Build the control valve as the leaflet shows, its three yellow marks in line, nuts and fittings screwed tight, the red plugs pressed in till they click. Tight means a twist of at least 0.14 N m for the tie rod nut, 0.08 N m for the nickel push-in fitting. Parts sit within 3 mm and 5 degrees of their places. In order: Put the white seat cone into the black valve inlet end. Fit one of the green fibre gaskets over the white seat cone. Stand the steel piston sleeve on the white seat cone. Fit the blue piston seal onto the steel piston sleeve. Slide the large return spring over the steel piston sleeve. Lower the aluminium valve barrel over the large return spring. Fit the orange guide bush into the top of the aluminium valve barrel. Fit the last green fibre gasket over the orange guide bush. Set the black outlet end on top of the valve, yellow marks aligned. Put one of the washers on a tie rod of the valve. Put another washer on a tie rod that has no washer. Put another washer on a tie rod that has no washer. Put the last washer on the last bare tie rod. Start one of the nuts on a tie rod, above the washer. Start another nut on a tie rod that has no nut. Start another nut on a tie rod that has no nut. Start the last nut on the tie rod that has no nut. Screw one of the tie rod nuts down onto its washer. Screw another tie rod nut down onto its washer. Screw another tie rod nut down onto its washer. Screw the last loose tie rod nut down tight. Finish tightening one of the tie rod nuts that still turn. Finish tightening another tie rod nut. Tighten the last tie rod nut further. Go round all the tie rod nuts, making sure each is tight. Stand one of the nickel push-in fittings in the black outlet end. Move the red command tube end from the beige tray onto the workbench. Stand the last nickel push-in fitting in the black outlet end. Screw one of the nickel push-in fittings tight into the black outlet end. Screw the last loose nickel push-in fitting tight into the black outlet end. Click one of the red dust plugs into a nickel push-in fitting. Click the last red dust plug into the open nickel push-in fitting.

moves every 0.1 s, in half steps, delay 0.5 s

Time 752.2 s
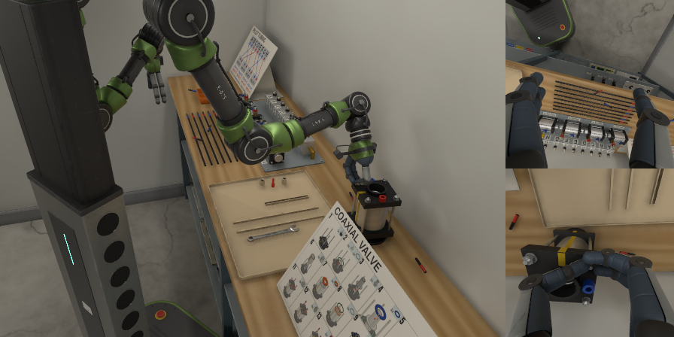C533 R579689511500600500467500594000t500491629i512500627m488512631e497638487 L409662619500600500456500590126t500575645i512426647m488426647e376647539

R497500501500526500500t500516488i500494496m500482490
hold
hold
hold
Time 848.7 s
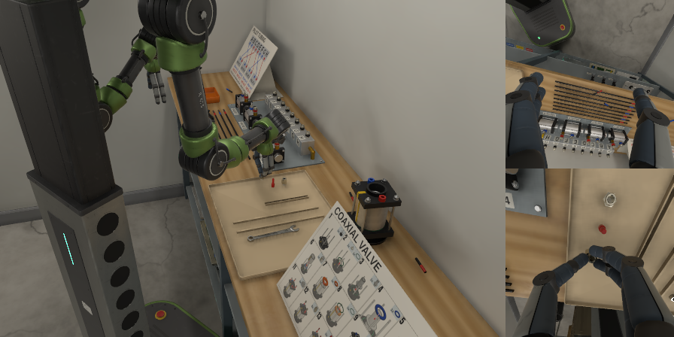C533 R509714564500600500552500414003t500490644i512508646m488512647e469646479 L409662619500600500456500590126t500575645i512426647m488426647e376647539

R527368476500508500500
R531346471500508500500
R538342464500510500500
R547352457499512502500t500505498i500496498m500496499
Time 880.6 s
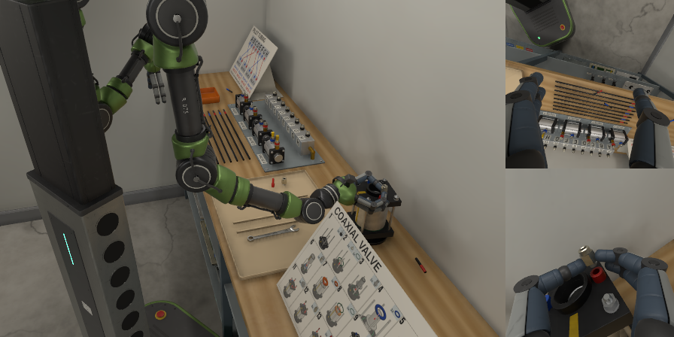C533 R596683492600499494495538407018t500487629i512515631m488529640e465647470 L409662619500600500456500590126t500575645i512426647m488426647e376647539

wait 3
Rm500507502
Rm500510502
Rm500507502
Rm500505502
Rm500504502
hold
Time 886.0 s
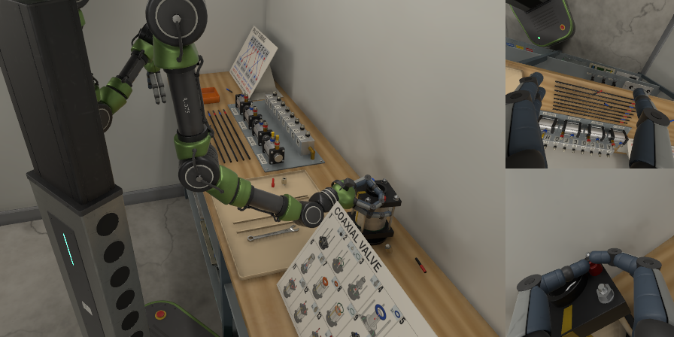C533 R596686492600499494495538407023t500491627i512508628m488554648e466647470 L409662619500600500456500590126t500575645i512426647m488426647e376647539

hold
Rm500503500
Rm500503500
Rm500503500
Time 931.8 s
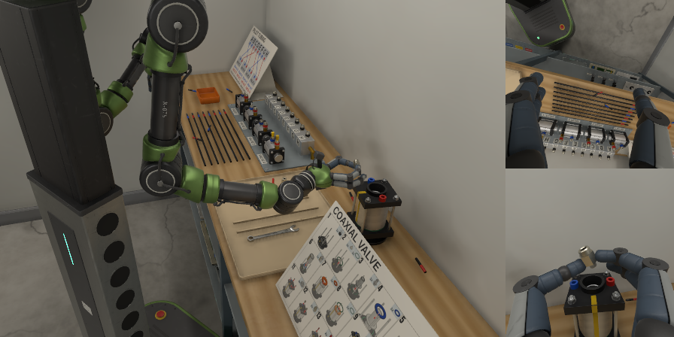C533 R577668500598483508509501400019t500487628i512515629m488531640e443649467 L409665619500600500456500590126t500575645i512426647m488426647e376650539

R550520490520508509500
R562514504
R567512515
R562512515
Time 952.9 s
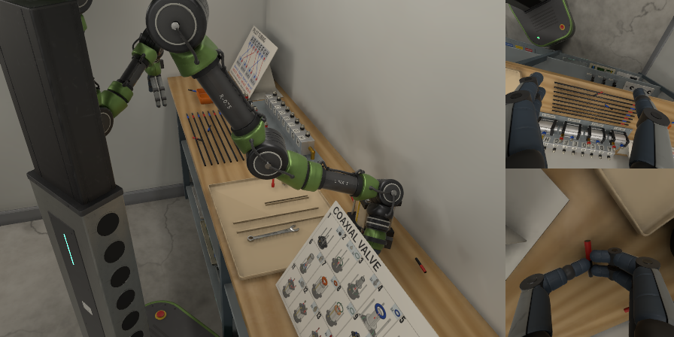C533 R583727457500600501540499592000t500492629i512509631m488509631e510637471 L409665619500600500456500590126t500575645i512426647m488426647e376650539

hold
hold
Rt500501499i500498499m500498499
Rt500500501i500499500m500499500
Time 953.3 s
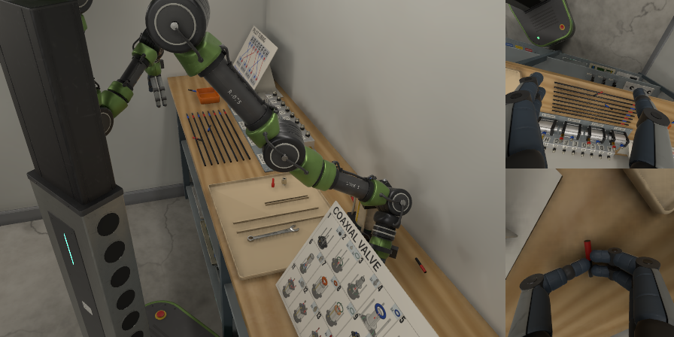C533 R585730455500600500546500589000t500492629i512509631m488509631e518631470 L410665619500600500456500590126t500575645i512426647m488426647e376650539

Rt500498500i500502500m500502500
Rt500497500i500503500m500503500
Rt500496500i500505500m500505500
Rt500491500i500508500m500508500
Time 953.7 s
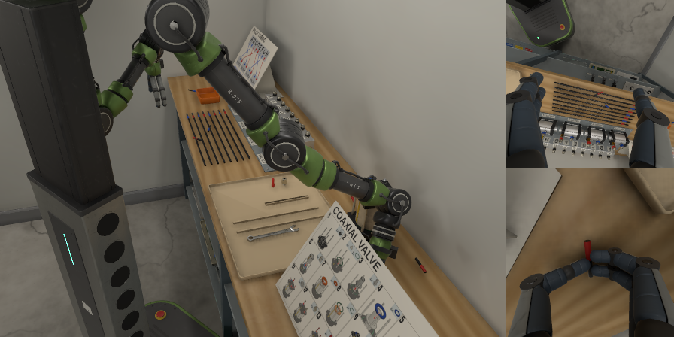C533 R585730455500600500546500589000t500492629i512509631m488509631e519631470 L409665619500600500456500590126t500575645i512426647m488426647e376650539

Rt500490500
hold
Rt500497500
hold
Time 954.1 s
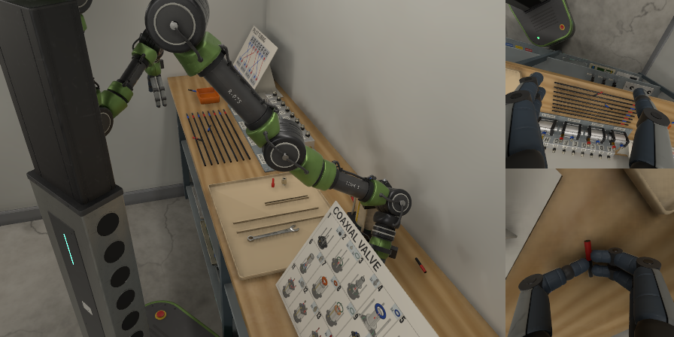C533 R585730455500600500546500589003t500490629i512510631m488510631e518631470 L409665619500600500456500590126t500575645i512426647m488426647e376650539

Rt500501500
hold
R498496499
R498494499
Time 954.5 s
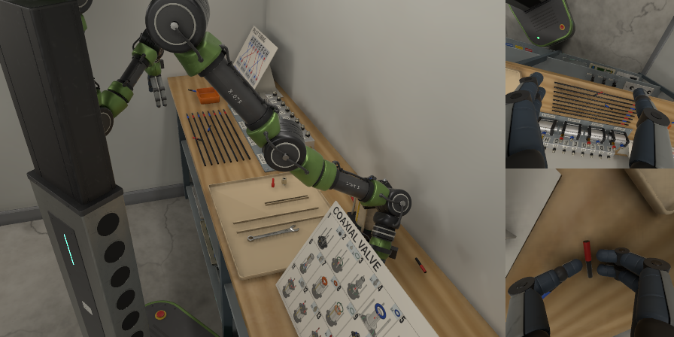C533 R585731455500600500546500589018t500482629i512517631m488517631e519631470 L410665619500600500456500590126t500575645i512426647m488426647e376650539

R498486499
R496476501
R494460504
R490444511
R485432518
R479426524
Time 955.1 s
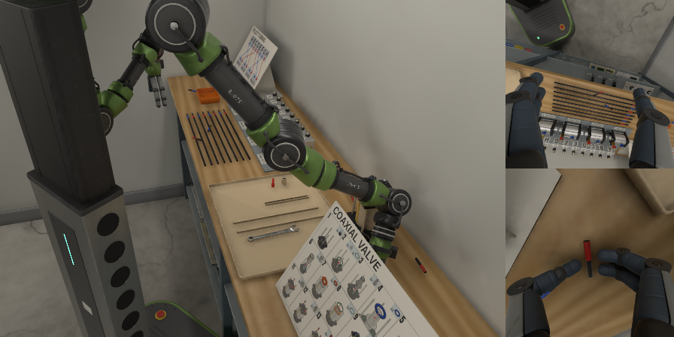C533 R586730455500600500546500589020t500481629i512518631m488518631e518631470 L409665619500600500456500590126t500575645i512426647m488426647e376650539

R478432526
R481446523
R486462516
hold
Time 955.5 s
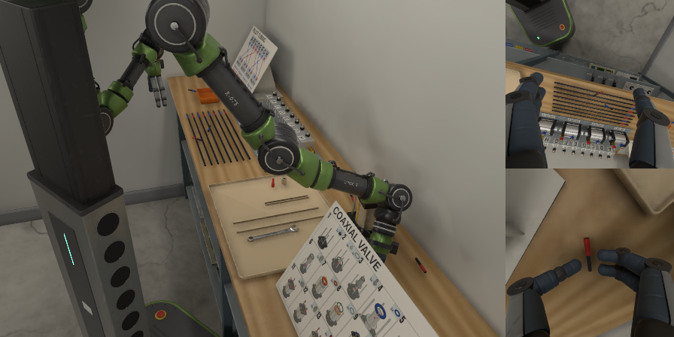C533 R585726455500600500546500589020t500481629i512518631m488518631e514634470 L410665619500600500456500590126t500575645i512426647m488426647e376650539

hold
R496496501
hold
hold
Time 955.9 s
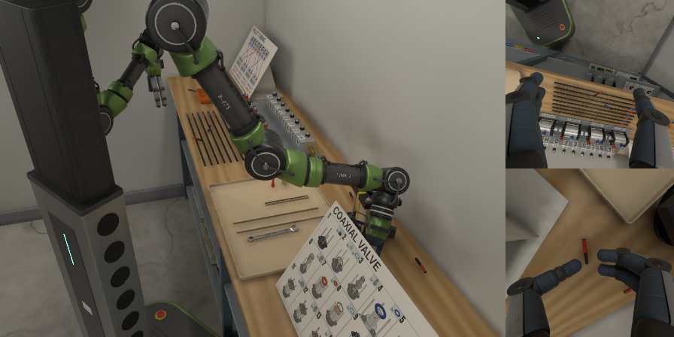C533 R583715459500600500546500589020t500481629i512518631m488518631e507639471 L409665619500600500456500590126t500575645i512426647m488426647e376650539

hold
hold
Rt500498503i500502502m500502502
Rt500486512i500514511m500514511
Rt500466518i500534517m500534517
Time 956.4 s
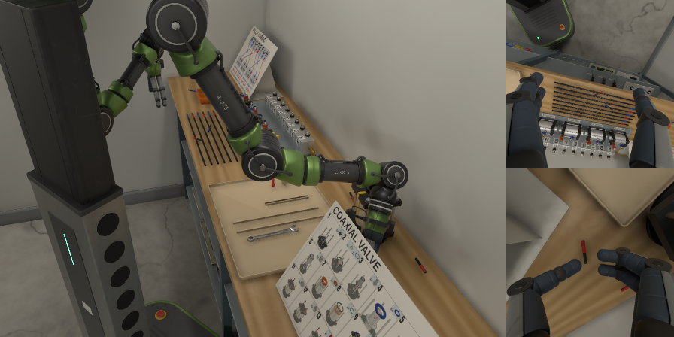C533 R582713460500600500546500589020t500481629i512518631m488518631e505640471 L409665619500600500456500590126t500575645i512426647m488426647e376650539

Rt500453513i500544514m500544513
Rt500459505i500538506m500538506
Rt500476499
Rt500489498i500514498m500514498
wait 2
R497480503t500508500i500491500m500492500
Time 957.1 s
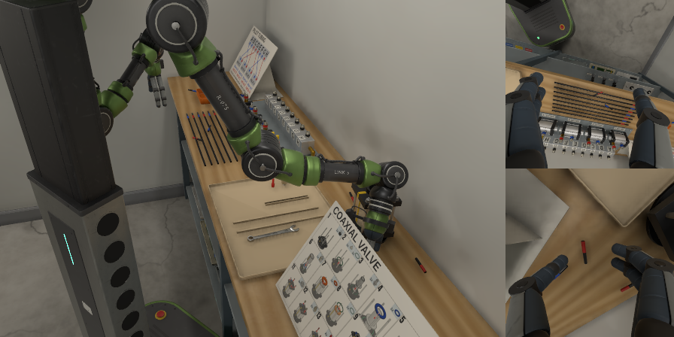C533 R582713460500600500546500589080t500450647i512547648m488547648e505640471 L409665619500600500456500590126t500575645i512426647m488426647e376650539

R494458506501498496500t500512500i500488500m500489500
R492422512499496478500t500511500i500489500m500489500
R484394516497494459500t500510499i500490499m500490499
R480366521495492439500t500511499i500490499m500490499
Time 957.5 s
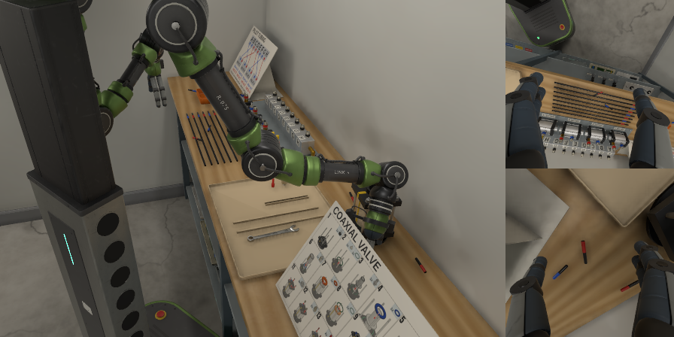C533 R582713460500600500546500589126t500425646i512573647m488572647e505640471 L409665619500600500456500590126t500575645i512426647m488426647e376650539

R474346525496490427500t500511500i500489500m500490500
R474332527496490427500t500512500i500488500m500489500
R474326527497490435500t500513500i500488500m500488500
R478324526499490449500t500512500i500488500m500489500
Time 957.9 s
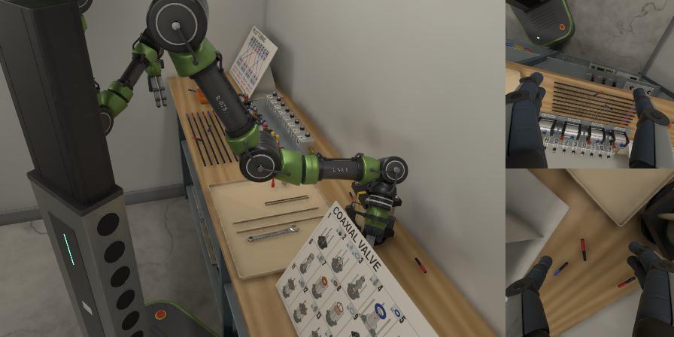C533 R582708461503600500545499589110t500436646i512563647m488563647e502641471 L410665619500600500456500590126t500575645i512426647m488426647e376650539

R480326527498490461500t500512500i500488500m500488500
R477342541499486472500t500512500i500488500m500488500
R467366559496480480500t500512500i500488500m500488500
R452406589496468486500t500512500i500488500m500488500
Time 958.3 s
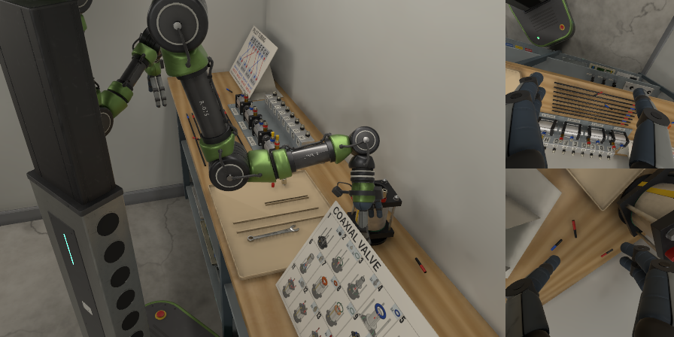C533 R580687464536593498538487591085t500448646i512550647m488551647e482648472 L409665619500600500456500590126t500575645i512426647m488426647e376650539

R439444616494458492500t500512500i500488500m500488500
R427472638493450496500t500504499i500496499m500496499
R423488649492446497500t500501500i500499500m500499500
R421494655494444500500t500503499i500497499m500497499
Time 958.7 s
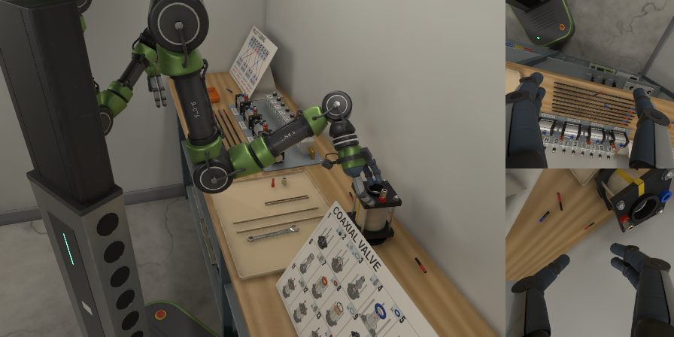C533 R577660469557582500529480594057t500463646i512536647m488537647e475649472 L409665619500600500456500590126t500575645i512426647m488426647e376650539

R421498657492442504500t500515495i500488497m500488497
R421500657492442504500t500503500i500496500m500496500
R420500659492440504500t500506499i500495499m500495499
R420500659494440504500t500495503i500503502m500502502
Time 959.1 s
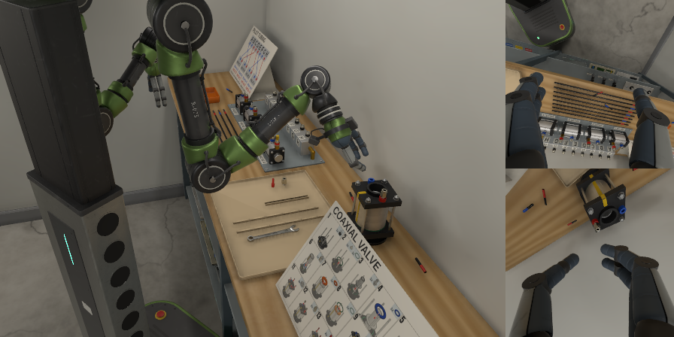C533 R570649485561579509510481598031t500476645i512523647m488524647e470650472 L409665619500600500456500590126t500575645i512426647m488426647e376650539

R420498659492440504500
R422500659492442506500
R423502657490442505500
R430522643487448508500t500499500
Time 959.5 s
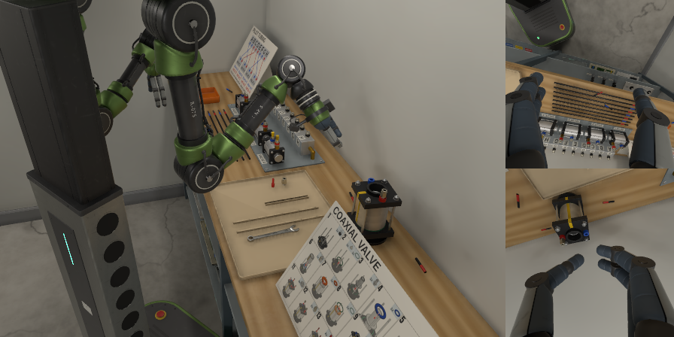C533 R558648509556580522481486597016t500484643i512517645m488518645e466650472 L409665619500600500456500590126t500575645i512426647m488426647e376650539

R439548623484454509500
R456588593481466512500
R469624566480476516500
R479652543476484519500
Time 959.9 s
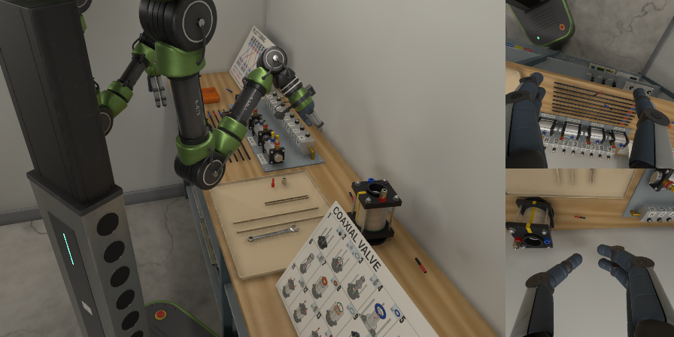C533 R545648534545582534452490587023t500480645i512519647m488520647e467650475 L409665619500600500456500590126t500575645i512426647m488426647e376650539

R485666533471486522500
R488670530465488528500
R488672530457490532500
R488668530457490532500
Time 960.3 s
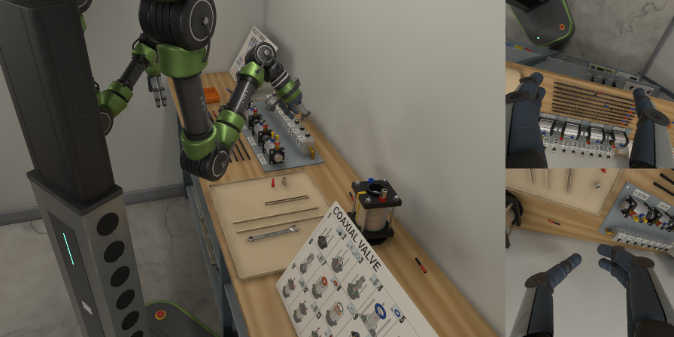C533 R535654554533587537432494573024t500479646i512520647m488520647e469649482 L409665619500600500456500590126t500575645i512426647m488426647e376650539

R488664528462490529500
R488640521471492522500
R491608514480494514500
R492568506
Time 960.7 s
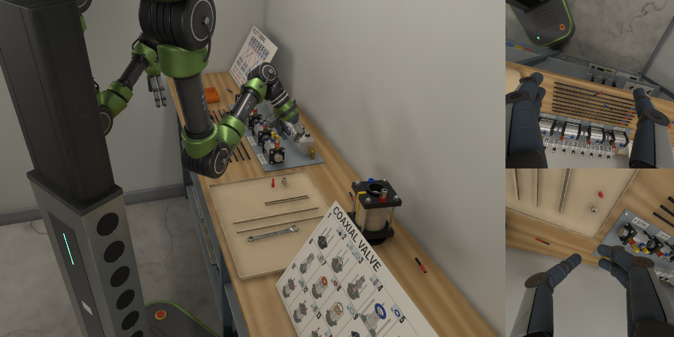C533 R532679561520595525427497568024t500479646i512520647m488520647e470649485 L409665619500600500456500590126t500575645i512426647m488426647e376650539

hold
R496514499
hold
hold
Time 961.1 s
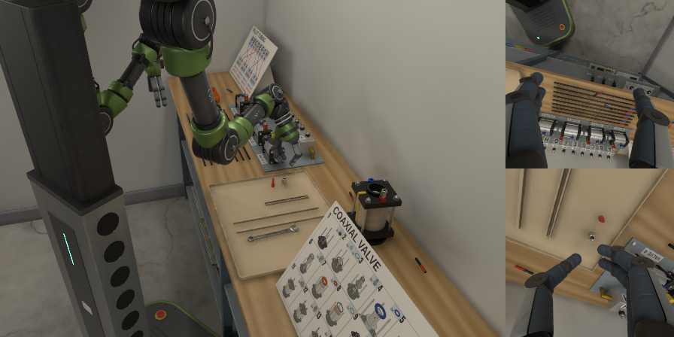C533 R531704565503600505424499565024t500479646i512520647m488520647e476645497 L409665620500600500456500590126t500575645i512426647m488426647e376650539

hold
hold
R501506498500498500500
R501514496500496500500
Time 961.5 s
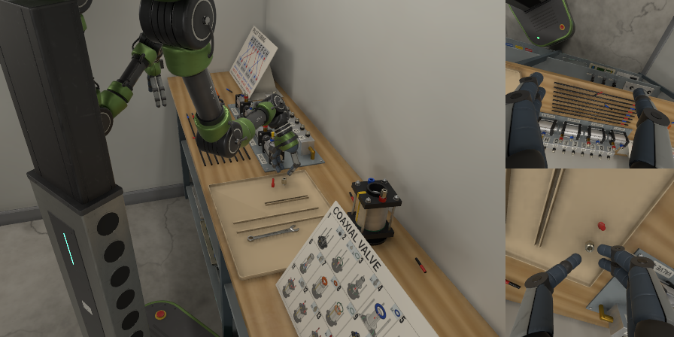C533 R530713566500600500423500564024t500479646i512520647m488520647e478643501 L409665619500600500456500590126t500575645i512426647m488426647e376650539

R501530496499494502500
R501540496500494500500
R501546496500494500500
R501544498
R501534498
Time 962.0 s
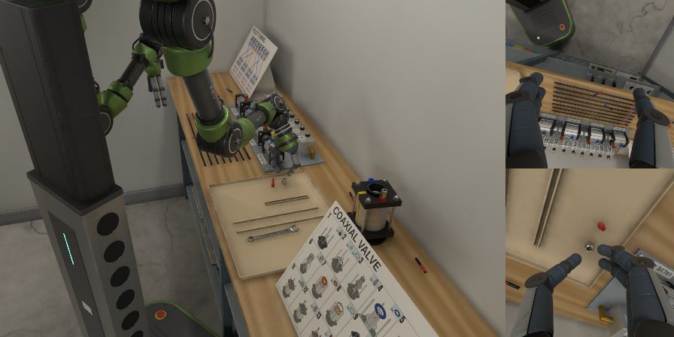C533 R530713566500600500423500564024t500479646i512520647m488520647e478643501 L409665619500600500456500590126t500575645i512426647m488426647e376650539

R499522497
hold
R499504497
hold
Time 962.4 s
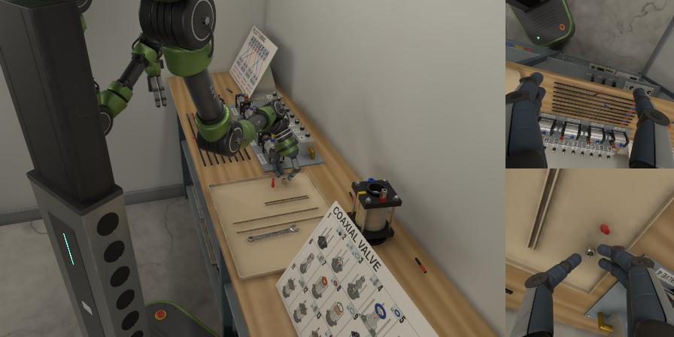C533 R530718566500600500421500562024t500479646i512520647m488520647e478643502 L409665619500600500456500590126t500575645i512426647m488426647e376650539

hold
hold
hold
hold
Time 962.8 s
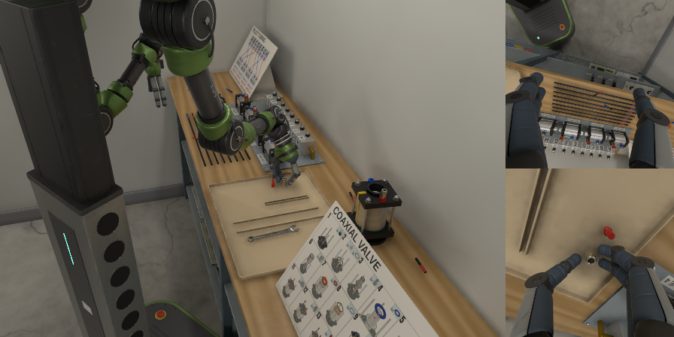C533 R530723566500600500420500560024t500479646i512520647m488520647e479643503 L409665619500600500456500590126t500575645i512426647m488426647e376650539

Rt500505500i500495500m500494500
hold
Rt500505500i500494500m500494500
Rt500505500i500494500m500494500
Rt500505500i500494500m500494500
Rt500503500i500494500m500494500
Rt500503498i500497498m500497498
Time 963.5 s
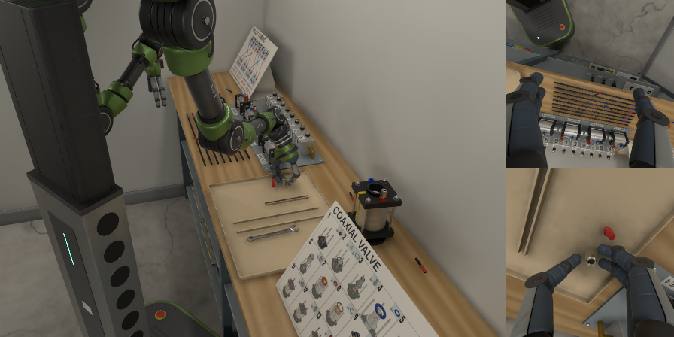C533 R530724566500600500420500560022t500480646i512519647m488519647e479643503 L409665619500600500456500590126t500575645i512426647m488426647e376650539

Rt500508496i500494497m500495497
Rt500513494i500491495m500492495
Ri500490496
Rm500492497
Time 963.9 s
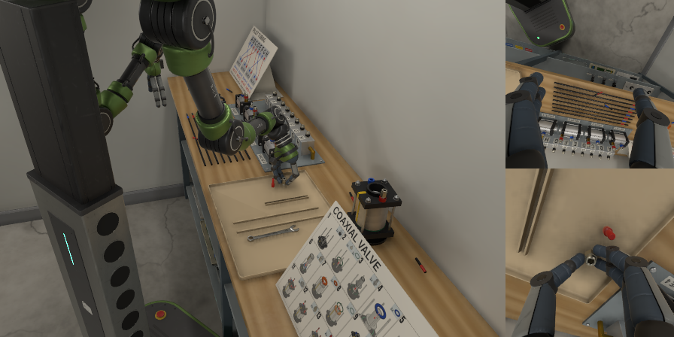C533 R530724566500600500420500560010t500485646i512513647m488512647e479643503 L409665619500600500456500590126t500575645i512426647m488426647e376650539

R499496497i500490496
R499490497
R499482497
R499472497
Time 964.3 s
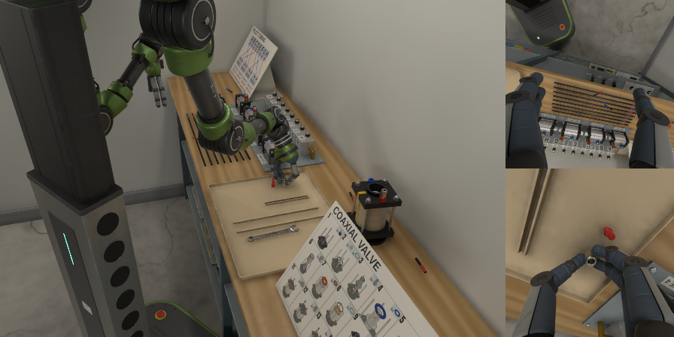C533 R530724566500600500420500560007t500487645i512512647m488510646e479643503 L409665619500600500456500590126t500575645i512426647m488426647e376650539

R498464499
R498462499
R500468500
R499478497
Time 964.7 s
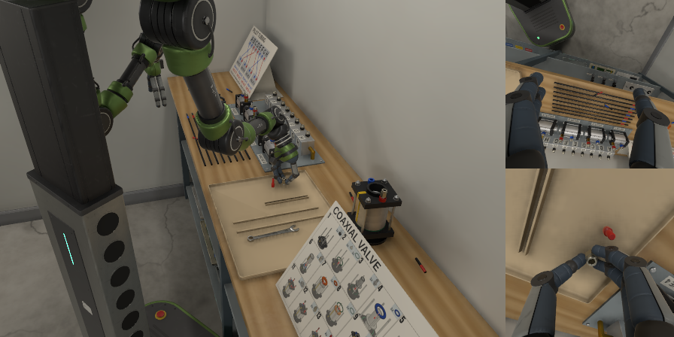C533 R530723566500600500420500560006t500488644i512512647m488510646e478643502 L409665619500600500456500590126t500575645i512426647m488426647e376650539

hold
hold
hold
hold
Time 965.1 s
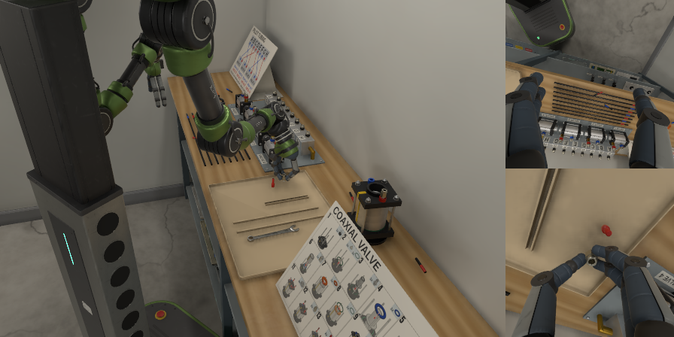C533 R530719566500600500420500560006t500488644i512512647m488510646e478643501 L409665619500600500456500590126t500575645i512426647m488426647e376650539

R507492486500498500500
R517482470499496502500
R534466444499490502500
R553452421499486504500
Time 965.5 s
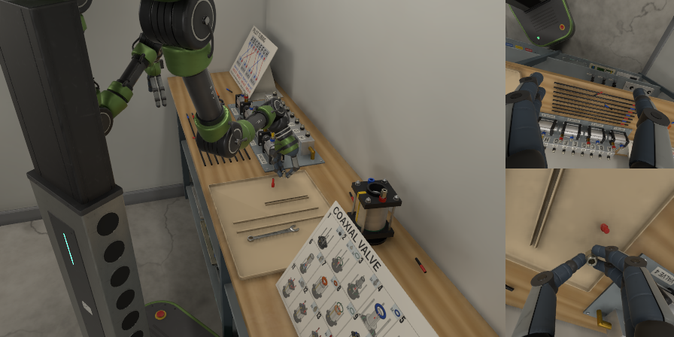C533 R530716566500600500420500560006t500488644i512512647m488510646e478643501 L409665619500600500456500590126t500575645i512426647m488426647e376650539

R570440399499482504500
R583432389499480504500
R591428383499478504500
R597424383497476501500
R603422390497476501500
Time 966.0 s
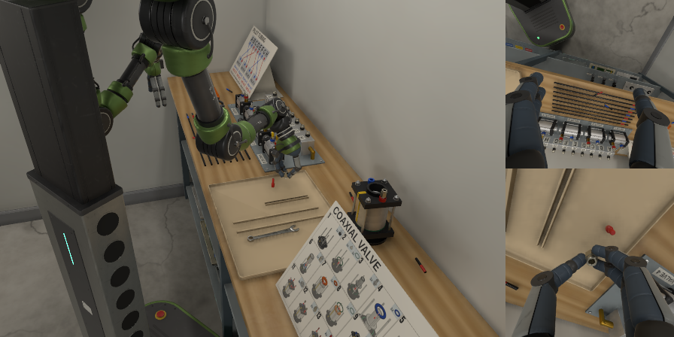C533 R532714563499600500419499559006t500488644i512512647m488510646e477644498 L409665619500600500456500590126t500575645i512426647m488426647e376650539

R608422395497476501500
R617422405499476504500i500489495
R623424411499476504500
R627424419499476504500
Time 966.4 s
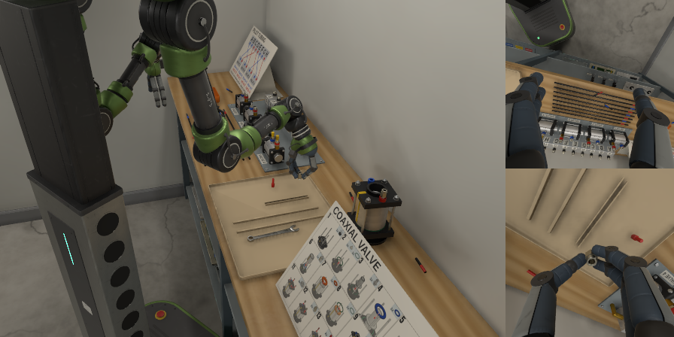C533 R544705547497600499414497550006t500488644i512512647m488510646e477647488 L409665619500600500456500590126t500575645i512426647m488426647e376650539

R628426423499476502500
R621432432499478502500
R611442443499480502500
R585464457499486502500
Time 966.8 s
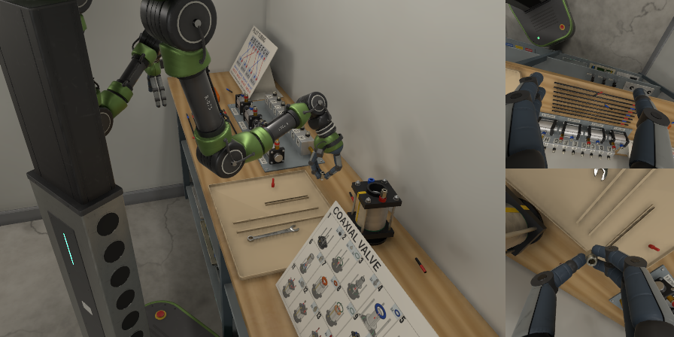C533 R560693531495600498408496539006t500488644i512512646m488510646e480647484 L409665619500600500456500590126t500575645i512426647m488426647e376650539

R558484471500490500500
R530500485
R513506494
R503506497
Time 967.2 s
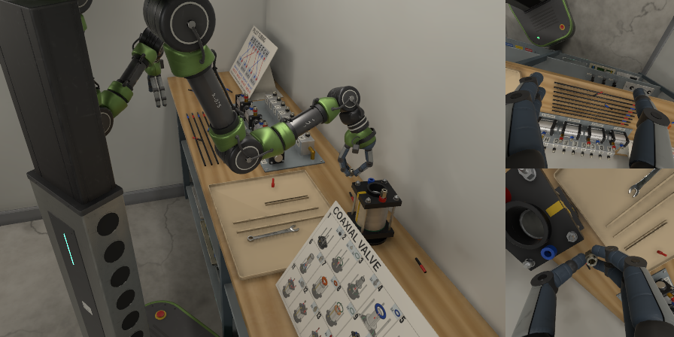C533 R580682519493600497404494527006t500488644i512511646m488510646e492644486 L409665619500600500456500590126t500575645i512426647m488426647e376650539

hold
hold
hold
hold
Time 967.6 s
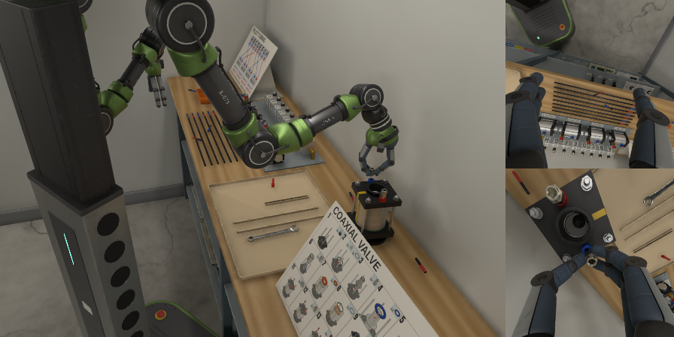C533 R592678514492600497402493520006t500488644i512511646m488510646e501640486 L410665619500600500456500590126t500575645i512426647m488426647e376650539

hold
hold
hold
hold
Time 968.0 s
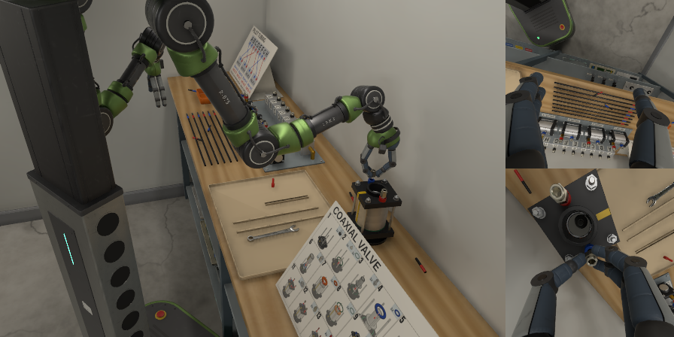C533 R592679513492600497402493520006t500488644i512511646m488510646e501640486 L409665619500600500456500590126t500575645i512426647m488426647e376650539

hold
hold
R496498499
R496500499
R496502499
R496504499
R496506499
R496506499
R498508499501500498500
R498508499
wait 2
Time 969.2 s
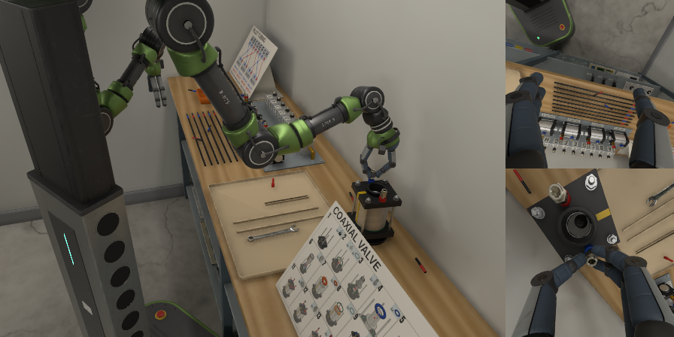C533 R592680513492600497402493520006t500488644i512511646m488510646e501640486 L409665619500600500456500590126t500575645i512426647m488426647e376650539

hold
hold
hold
hold
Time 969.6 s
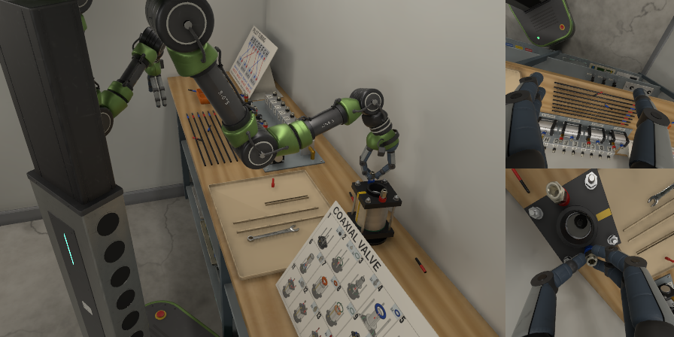C533 R592681513493600497402494520006t500488644i512511646m488510646e500640485 L409665619500600500456500590126t500575645i512426647m488426647e376650539

R496496499
R496492499
R497490497
R499488497
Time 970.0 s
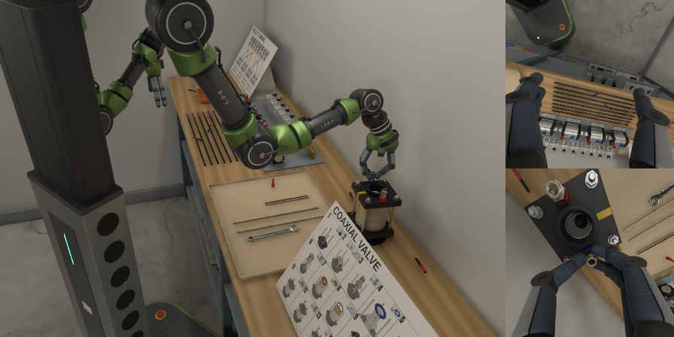C533 R592682513493600497402494520006t500487644i512511646m488510646e500641485 L409665619500600500456500590126t500575645i512426647m488426647e376650539

R498488499
hold
hold
hold
hold
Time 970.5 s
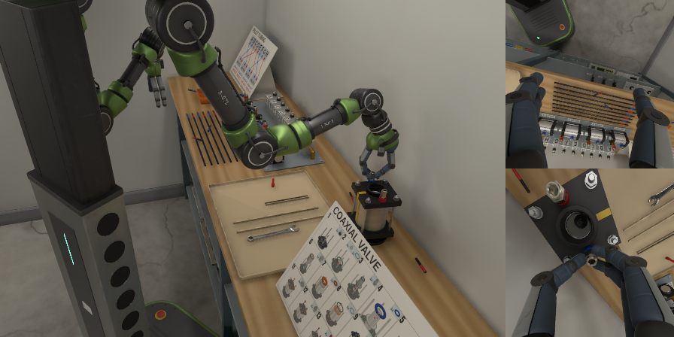C533 R592681513493600497402494520006t500487644i512511646m488510646e500641485 L409665619500600500456500590126t500575645i512426647m488426647e376650539

hold
hold
hold
hold
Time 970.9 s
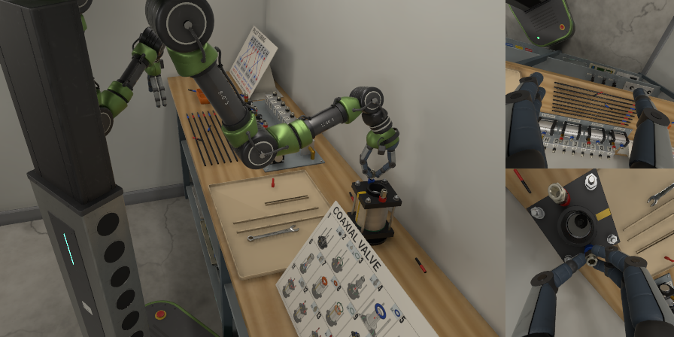C533 R592680513493600497402494520006t500488644i512511646m488510646e500640486 L409665619500600500456500590126t500575645i512426647m488426647e376650539

hold
R499498497497500501500
R499500497
R498502499
R498504499497500501500
R498506499
R498506499
R498508499
R496508499
hold
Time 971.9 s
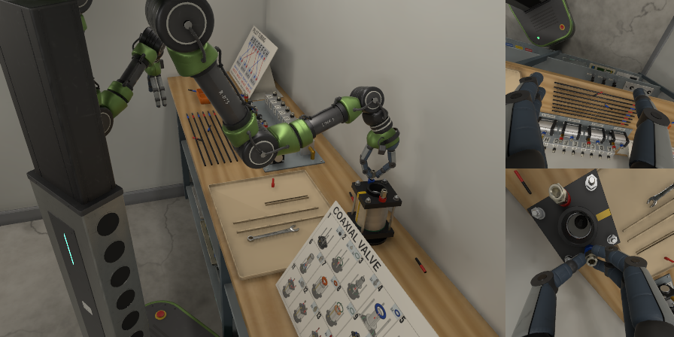C533 R592680513492600496402493520006t500488644i512511646m488510646e501640486 L409665619500600500456500590126t500575645i512426647m488426647e376650539

R497504497
hold
hold
hold
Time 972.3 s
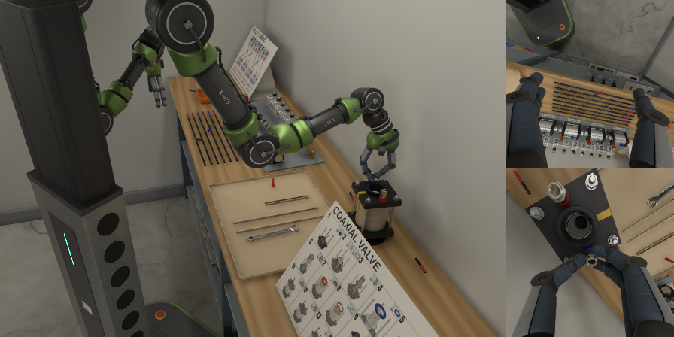C533 R592681513492600495402493520006t500488644i512511646m488510646e501640486 L409665619500600500456500590126t500575645i512426647m488426647e376650539

R497500497500524500500
R497500497500550500500
R497500497500584500500
R498500495500606500500
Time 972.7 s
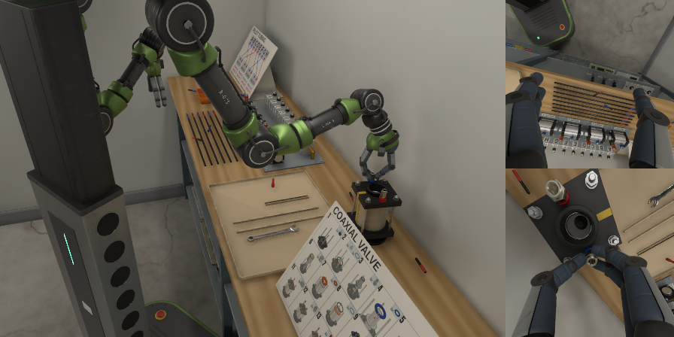C533 R592682513492600495402493520006t500488644i512511646m488510646e501640486 L409665619500600500456500590126t500575645i512426647m488426647e376650539

R498500495500616500500
R496500494498612499500
R497500497498584499500
hold
